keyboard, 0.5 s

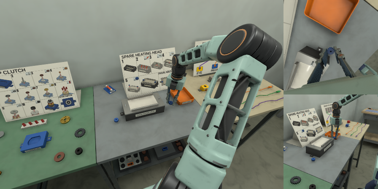R 188 584 583, -2 100 -2, 87 1 -49, 26. Base. Camera 650, 0 67 74, 100 0 0

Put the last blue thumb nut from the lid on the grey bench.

> d1 f35 s1 e7 x9
